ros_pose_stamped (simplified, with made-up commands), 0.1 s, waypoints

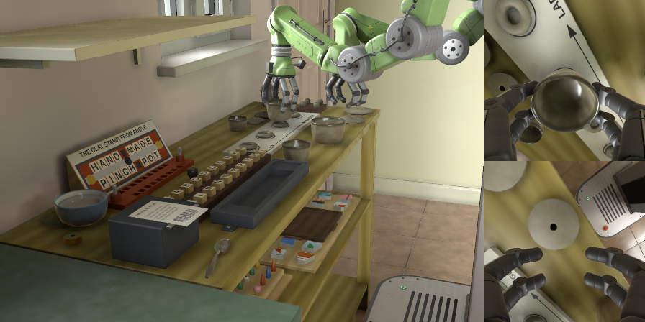R 351 -117 61, 0 0 -100, -82 57 0, 48, tips 19 -32 131, 18 32 131, -18 32 131, -18 -32 131. L 529 3 77, 3 5 -100, -82 57 0, 65, tips 19 41 146, 18 -39 146, -18 -39 146, -18 42 146. Base. Camera -65 1593 453, 40 -86 -31, -91 -41 -3
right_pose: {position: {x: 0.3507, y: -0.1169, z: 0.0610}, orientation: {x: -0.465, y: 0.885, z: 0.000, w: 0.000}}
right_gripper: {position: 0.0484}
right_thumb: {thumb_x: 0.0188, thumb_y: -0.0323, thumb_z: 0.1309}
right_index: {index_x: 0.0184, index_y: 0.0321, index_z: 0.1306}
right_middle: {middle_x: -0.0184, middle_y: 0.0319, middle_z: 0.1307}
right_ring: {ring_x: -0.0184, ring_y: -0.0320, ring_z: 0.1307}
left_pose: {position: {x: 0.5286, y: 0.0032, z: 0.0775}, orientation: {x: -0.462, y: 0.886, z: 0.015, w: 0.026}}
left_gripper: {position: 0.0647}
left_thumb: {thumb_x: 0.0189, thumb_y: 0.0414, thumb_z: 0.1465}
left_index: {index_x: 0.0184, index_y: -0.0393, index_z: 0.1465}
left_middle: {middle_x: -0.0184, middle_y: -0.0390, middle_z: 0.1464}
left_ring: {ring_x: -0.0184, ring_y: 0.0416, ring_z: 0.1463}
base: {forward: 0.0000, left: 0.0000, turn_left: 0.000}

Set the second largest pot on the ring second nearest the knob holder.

right_pose: {position: {x: 0.3504, y: -0.1161, z: 0.0616}, orientation: {x: -0.463, y: 0.886, z: -0.001, w: 0.000}}
right_gripper: {position: 0.0486}
right_thumb: {thumb_x: 0.0188, thumb_y: -0.0326, thumb_z: 0.1300}
right_index: {index_x: 0.0184, index_y: 0.0328, index_z: 0.1305}
right_middle: {middle_x: -0.0184, middle_y: 0.0325, middle_z: 0.1306}
right_ring: {ring_x: -0.0184, ring_y: -0.0324, ring_z: 0.1299}
left_pose: {position: {x: 0.5266, y: 0.0020, z: 0.0676}, orientation: {x: -0.462, y: 0.886, z: 0.012, w: 0.027}}
left_gripper: {position: 0.0506}
left_thumb: {thumb_x: 0.0186, thumb_y: 0.0303, thumb_z: 0.1454}
left_index: {index_x: 0.0184, index_y: -0.0230, index_z: 0.1445}
left_middle: {middle_x: -0.0184, middle_y: -0.0218, middle_z: 0.1439}
left_ring: {ring_x: -0.0184, ring_y: 0.0247, ring_z: 0.1446}
base: {forward: 0.0000, left: -0.0006, turn_left: 0.000}
